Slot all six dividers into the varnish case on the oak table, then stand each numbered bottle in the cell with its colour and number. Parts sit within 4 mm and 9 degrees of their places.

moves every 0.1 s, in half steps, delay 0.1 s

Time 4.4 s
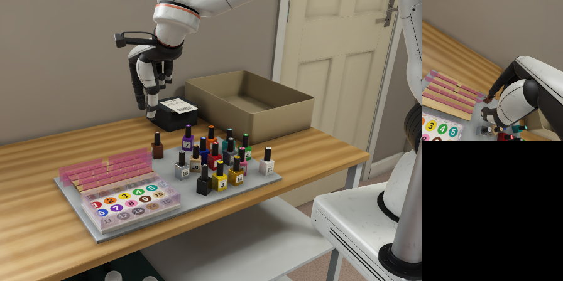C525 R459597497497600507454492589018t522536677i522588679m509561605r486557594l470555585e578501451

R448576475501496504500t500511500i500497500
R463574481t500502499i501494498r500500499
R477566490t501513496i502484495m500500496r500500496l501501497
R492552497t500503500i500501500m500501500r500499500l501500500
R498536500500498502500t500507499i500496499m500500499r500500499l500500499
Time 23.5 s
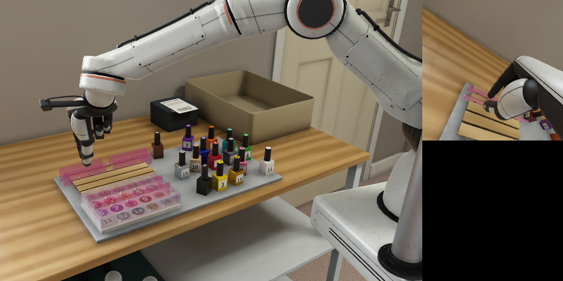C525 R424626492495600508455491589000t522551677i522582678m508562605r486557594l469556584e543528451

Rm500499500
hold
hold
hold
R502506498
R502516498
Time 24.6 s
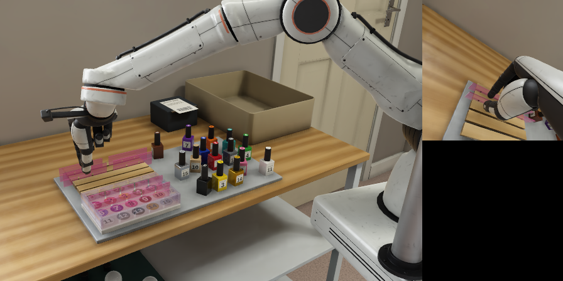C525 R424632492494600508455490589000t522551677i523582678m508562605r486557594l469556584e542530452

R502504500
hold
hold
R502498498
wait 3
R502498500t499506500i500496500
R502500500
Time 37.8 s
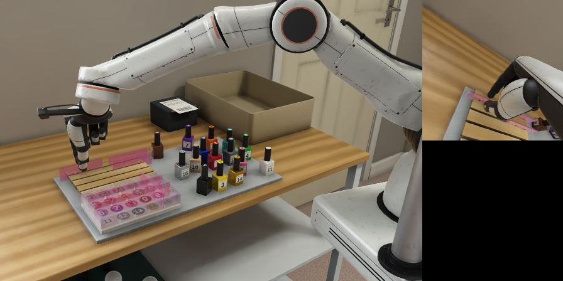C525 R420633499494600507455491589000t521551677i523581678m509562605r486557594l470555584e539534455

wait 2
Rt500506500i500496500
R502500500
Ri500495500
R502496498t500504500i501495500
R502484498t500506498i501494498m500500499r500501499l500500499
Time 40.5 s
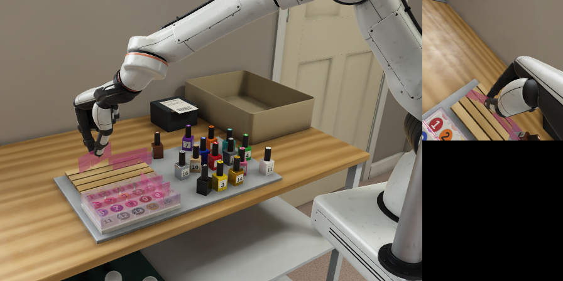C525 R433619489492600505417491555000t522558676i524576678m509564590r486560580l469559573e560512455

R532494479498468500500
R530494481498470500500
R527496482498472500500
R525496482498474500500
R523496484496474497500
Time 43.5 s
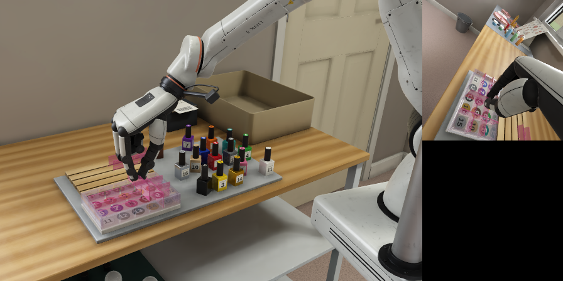C525 R461624469493600497412492454000t522558676i524576678m509564589r486561579l468559572e573505460

R502506498
R502506500
R502504500
hold
hold
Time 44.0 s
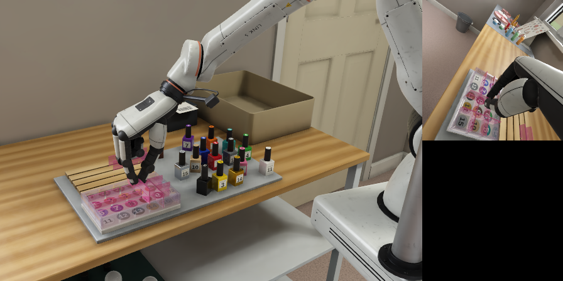C525 R461626469493600497412492454000t522558676i524576678m509564589r486562579l468559572e572506461

hold
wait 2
R502500500502502500500
R500504500
R500510500
R502514500
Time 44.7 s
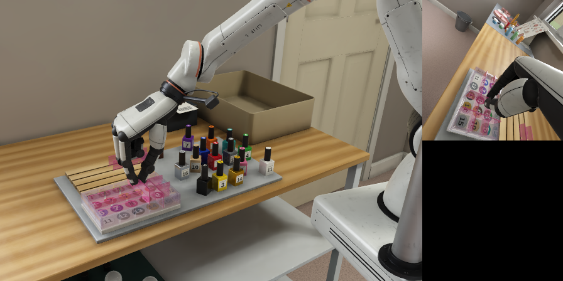C525 R460626469493600498411492455000t522558676i524576678m509564589r486562579l468559572e572506461

R502516498
R502516498
R502514498
R502510500
hold
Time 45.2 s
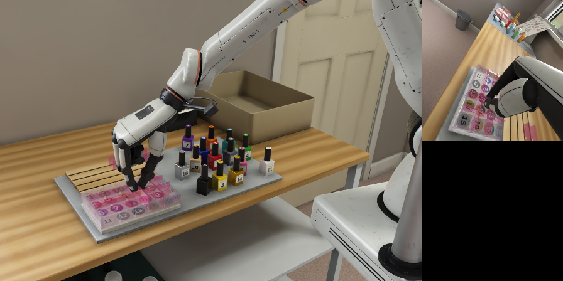C525 R460631469493600498411492455000t522558676i524576678m509564589r486562579l468559572e569507461

R502500500
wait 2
Rt501508498i501492497
R502502500t501500500i500499500
R502500500t500499500i500501500
Rt500499500i500502500
R502498500t500498500i500502500
R502494500t500498500i500503500
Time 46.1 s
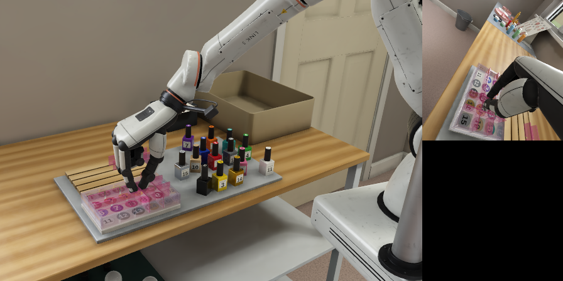C525 R460632469493600498411492455000t522556677i524578678m509564589r486562579l468559572e569507462

R502480498t500497500
R502466500m500500501r500500501l500500501
R499452508500508498500i499501500m500501505r500499502l500499502
R497448518500518498500t500499500i499501500m500498509r500497509l501497507
R493452527502526498500t500499500m500495509r500498505l502496507
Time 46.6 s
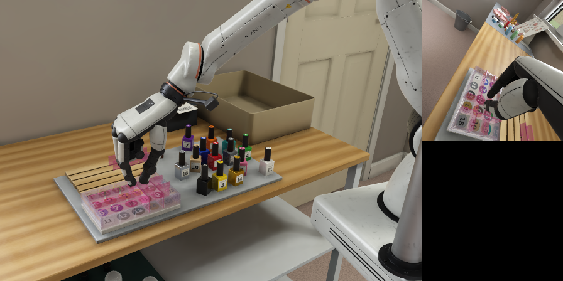C525 R460625470493600498410493457000t522553677i523581678m509564591r486561580l468559573e572505460

R492466535503532496500m500498508r500498509l502498507
R487478538501536496500m499502505r500498507l501500505
R489486539501538496500m499502505l500501504
R489490541503538496500r500500503l500500503
R489492539503536496500
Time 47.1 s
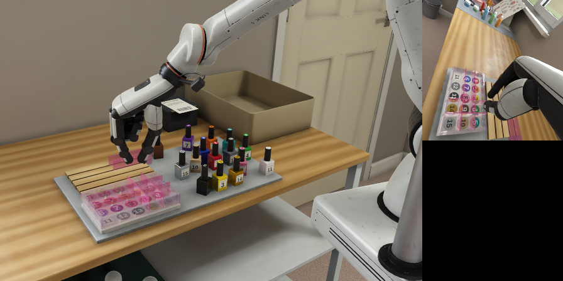C525 R458617479496600499401496486000t522552677i523581678m509563603r486557592l469556583e577503459

R489498539503536496500m500499501r500500501
R489500541503538496500
R489500541503538496500
R491500539503538494500
R491502541501538494500
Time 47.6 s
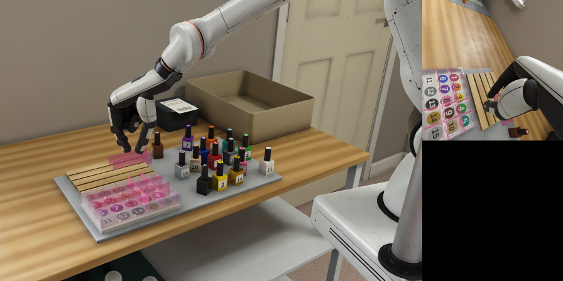C525 R455616490499600500402499521000t522552677i523581678m508562605r486557594l469555584e575504458

R489504541501536496500
R489504543501536496500
R491506541501538496500
R491506543501538496500
R491508541501538496500
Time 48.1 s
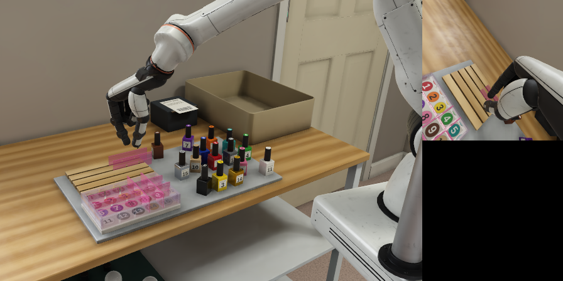C525 R452617501503600497415504553000t522552677i523581678m508562605r486557594l469555584e569507460

R491510541501538496500
R491512541501538496500
R491514541501536496500
R492516537500534498500
R495518532498528498500
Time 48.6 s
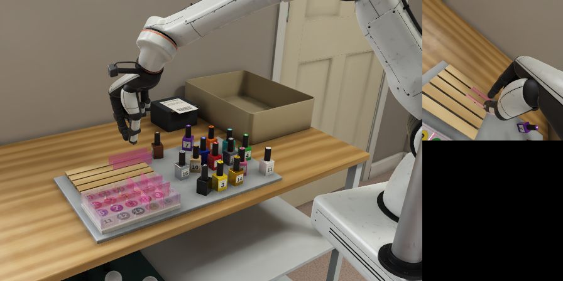C525 R449620512504600494439508579000t522552677i523581678m508562605r486557594l469555584e561513463

R496520526498524498500
R497522516500516498500
R501520506
R502510502502502500500
R502502500
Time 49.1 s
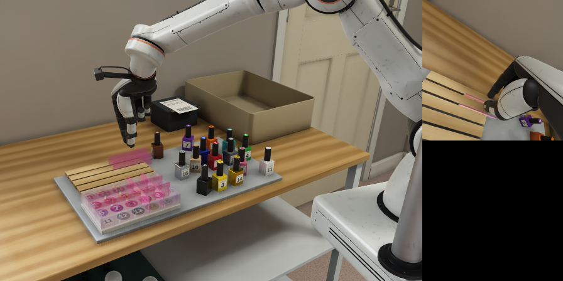C525 R447626518504600491454510588000t522552677i523581678m508562605r486557594l469555584e555519465

hold
hold
R500506498
R499514496
R499520496
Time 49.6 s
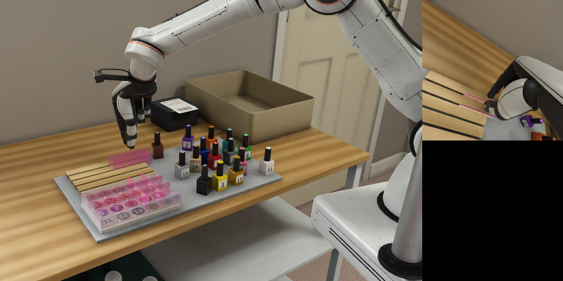C525 R447627518504600492455509589000t522552677i523581678m508562605r486557594l469555584e554519465

R502518498
R504518501
R502514500
R502510498
R502504498
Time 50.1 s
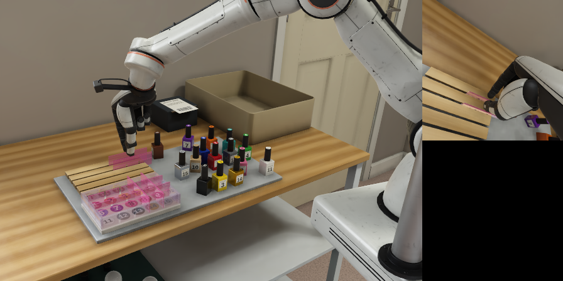C525 R447633518504600492455509589000t522552677i523581678m508562605r486557594l469555584e552521466

hold
hold
R502498500t500503500i500497500
R502500500t500505500i501495500
Ri501495500
R502496498t500505500i501494500
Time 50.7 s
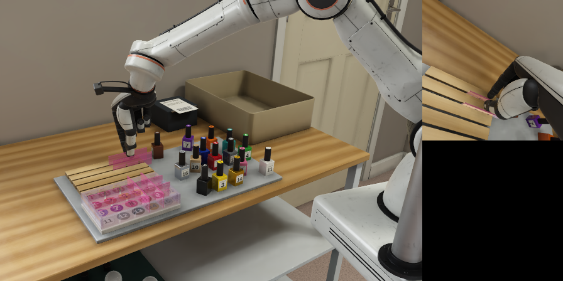C525 R446634518504600492455509589000t522554677i523579679m508561605r486557594l469555584e552522466

R502484498t500503499i500496499
R502474498t500509497i501490496m500500497r500500497l501500498
R502466498t501515494i502484493m501500495r500500496l501501496
R502466498t502520493i502486494r500500496
R502478498t502523493i503484494m500500495r500500496l501501496
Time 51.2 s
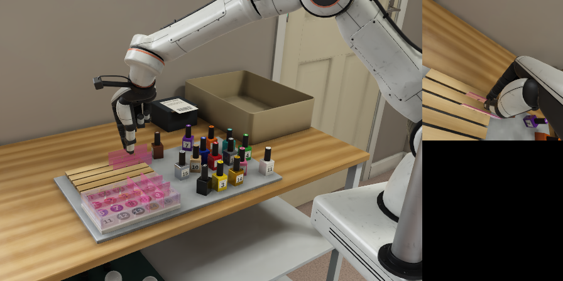C525 R447629518504600492455509589000t521555677i523574679m509562602r486557591l470556582e553520465

R502490500t502520494i503481493m500500496r500500496l501501497
Rt502518494i504479492m500500496r500500496l501501497
Rt502517494m500500496r500501496l500501497
Rm500500496r500501496l500501497
R502496498i503479492m500500496r500501496l500501497
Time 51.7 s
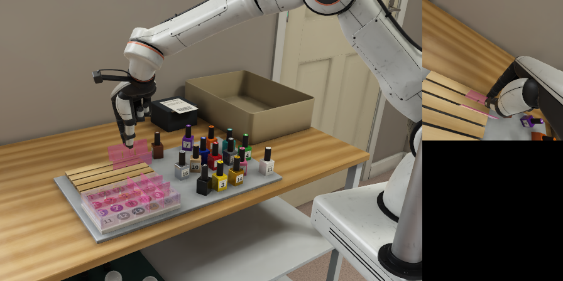C525 R447627518504600492455509589000t521559676i524577679m509562596r486557585l470557577e554519465

R503486494500496500500m500501496r499501496l500501497
R504474487502490500500
R504468478502484502500
R505472470502476502500t502517494m500502498r500502499l500501499
R506476465502470502500
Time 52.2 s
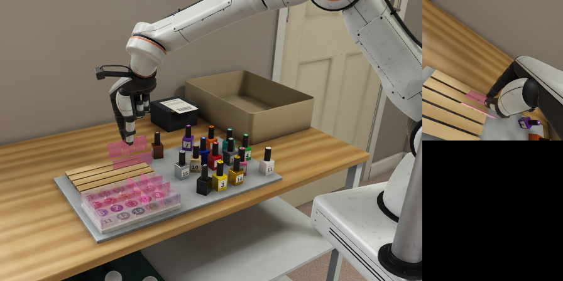C525 R447623515504600493449508585000t522559676i524577679m509563590r486558581l469559573e557517464

R509478459504468503500
R509480457503466505500r499502499
R508482455501464504500
R507486457499464504500
R507488457499464504500
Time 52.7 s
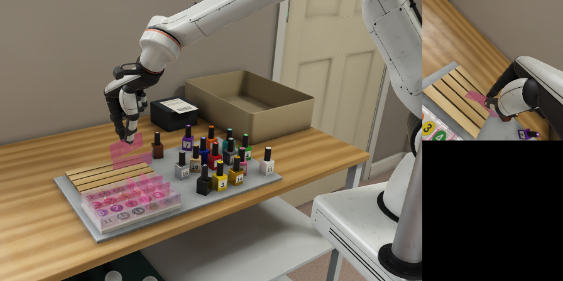C525 R448618505503600498425504566000t522559676i524577679m509564589r485561579l469560572e565510460

R509490457499462504500
R509490457499462504500
R509492457499464506500
R509494457499464506500
R509494457497464506500
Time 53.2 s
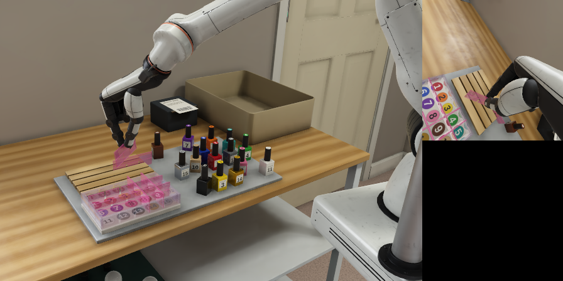C525 R450615493500600500407500536000t522559676i524577679m509564589r485561579l469560572e571506458

R507496457497464504500
R507496459497464504500
R507496457497464506500
R507496457495464505500
R507498457495464505500
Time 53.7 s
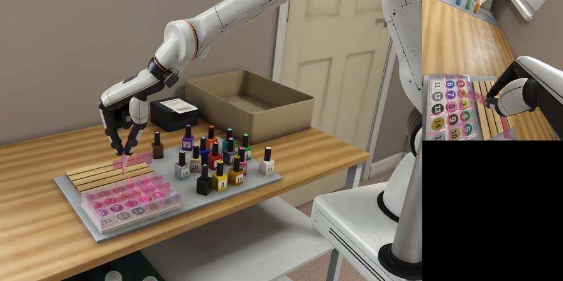C525 R451615482496600501400496503000t522559676i524577679m509564589r485561579l469560572e574504458

R507500459495464505500
R507502457495464503500
R507504459495464503500t503517494
R507504461493466505500
R506504466493470503500
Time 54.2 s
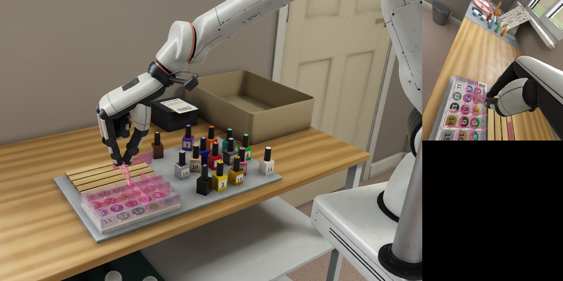C525 R452615470493600498405493470000t522559676i524577679m509564589r485561579l469560572e573504458

R506506475496476501500
R505512483496486501500
R503514492496494501500
R503510496498498500500
hold
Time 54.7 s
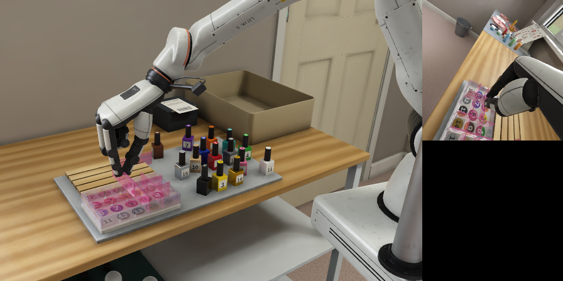C525 R453618464492599494412490453000t522559676i524576679m509564589r485561579l469560572e570506460

hold
R502498500
hold
R502502500500502502500
R502506500501506504500
R502510500
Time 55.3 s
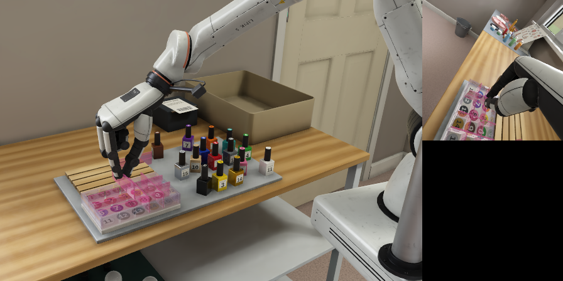C525 R453620464491599494412489454000t522559676i524576679m509564589r485561579l469560572e570506460

R502510498
R502512498
R502512500
R502510500
R502508500
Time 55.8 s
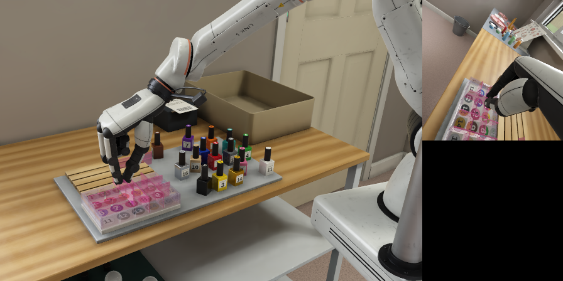C525 R453623464490599495411489455000t522559676i524576679m509564589r485561579l469560572e569507460

R502506500
R502506500
hold
R502500498t504516495i503478492
hold
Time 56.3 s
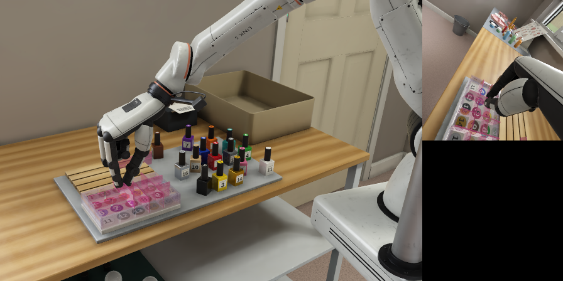C525 R453625464490599495411489455000t522559677i524577679m509564589r485561579l469560572e568508460

hold
hold
R502500500
R500504500502500498500
R500510500
